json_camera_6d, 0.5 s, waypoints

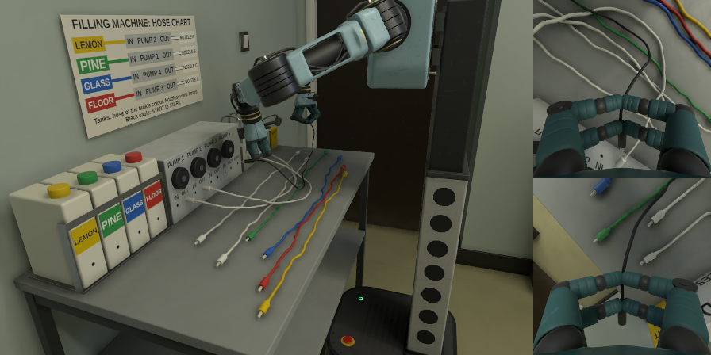R 168 -214 1581, 13 96 23, -87 22 -44, 0, tips 19 -5 109, 19 6 109, -19 7 107, -19 -7 107. L -16 -47 1185, 21 90 39, 26 33 -91, 0, tips 19 4 107, 19 -5 107, -19 -6 108, -19 7 108. Base. Camera 501, -5 -93 -37
{"right": {"position": [0.168, -0.214, 1.581], "rotation": [0.471, 0.147, -0.870, -0.873, 0.218, -0.436], "gripper": 0.000, "thumb": [0.019, -0.005, 0.109], "index": [0.019, 0.006, 0.109], "middle": [-0.019, 0.007, 0.107], "ring": [-0.019, -0.007, 0.107]}, "left": {"position": [-0.016, -0.047, 1.185], "rotation": [0.944, -0.288, 0.162, 0.258, 0.335, -0.906], "gripper": 0.000, "thumb": [0.019, 0.004, 0.107], "index": [0.019, -0.005, 0.107], "middle": [-0.019, -0.006, 0.108], "ring": [-0.019, 0.007, 0.108]}, "base": [0.000, 0.000, 0.000]}

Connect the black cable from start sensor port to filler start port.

{"right": {"position": [0.147, -0.197, 1.603], "rotation": [0.807, 0.023, -0.591, -0.563, 0.333, -0.756], "gripper": 0.000, "thumb": [0.019, 0.011, 0.093], "index": [0.019, -0.015, 0.085], "middle": [-0.019, -0.011, 0.088], "ring": [-0.019, 0.011, 0.089]}, "left": {"position": [0.000, -0.065, 1.288], "rotation": [0.954, -0.113, -0.276, -0.218, 0.370, -0.903], "gripper": 0.001, "thumb": [0.019, -0.009, 0.095], "index": [0.019, 0.014, 0.087], "middle": [-0.019, 0.013, 0.087], "ring": [-0.019, -0.012, 0.087]}, "base": [0.000, 0.000, 0.000]}
